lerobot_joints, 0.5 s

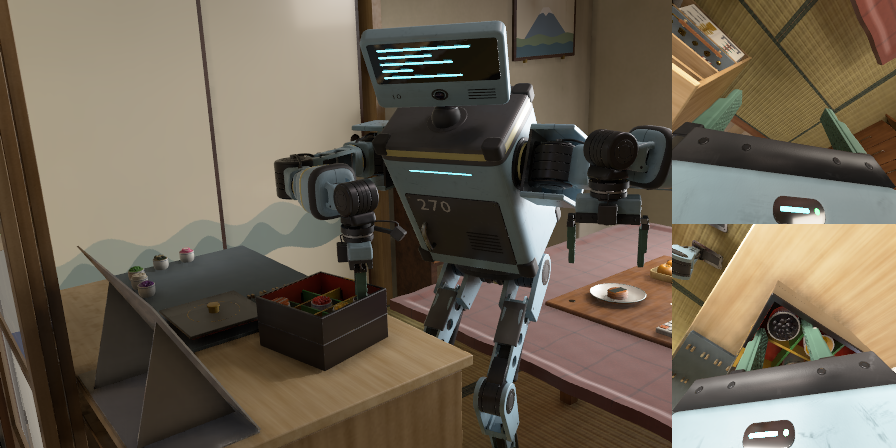R joints 122 8 -89 77 -90 91 -60, 547 8 102, 0 0 -100, 78 63 0, 49. L joints 145 92 -94 125 -80 105 -132, 355 445 188, 0 0 -100, -25 97 0, 110. Torso joints 333. Base. Camera 1615 773 613, -77 -59 -26, -59 80 -6
{"right_j1.pos": 122.1, "right_j2.pos": 7.8, "right_j3.pos": -89.0, "right_j4.pos": 76.9, "right_j5.pos": -90.1, "right_j6.pos": 91.2, "right_j7.pos": -59.7, "right_grip.pos": 44, "left_j1.pos": 144.7, "left_j2.pos": 92.2, "left_j3.pos": -94.3, "left_j4.pos": 124.9, "left_j5.pos": -80.3, "left_j6.pos": 105.4, "left_j7.pos": -131.6, "left_grip.pos": 100, "t1.pos": 332.7, "forward.pos": 0.0, "left.pos": 0.0, "turn_left.pos": 0.0}

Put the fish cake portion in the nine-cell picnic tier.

{"right_j1.pos": 127.2, "right_j2.pos": 13.9, "right_j3.pos": -85.0, "right_j4.pos": 82.9, "right_j5.pos": -85.5, "right_j6.pos": 97.2, "right_j7.pos": -57.6, "right_grip.pos": 53, "left_j1.pos": 144.7, "left_j2.pos": 92.1, "left_j3.pos": -94.2, "left_j4.pos": 125.0, "left_j5.pos": -80.3, "left_j6.pos": 105.4, "left_j7.pos": -131.5, "left_grip.pos": 100, "t1.pos": 332.8, "forward.pos": 0.1, "left.pos": -0.1, "turn_left.pos": 0.0}
